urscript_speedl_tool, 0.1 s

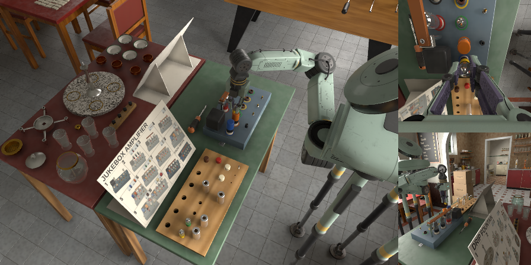R 137 1011 912, 0 100 0, 89 0 -46, 18. Base. Camera 1189, -1 79 61, 100 2 0

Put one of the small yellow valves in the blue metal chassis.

speedl(in_tool([0.292, -0.020, 0.053, 0.00, 0.00, 0.00]), a=5)
rq_move(237)
set_base([0.000, 0.000, 0.00])
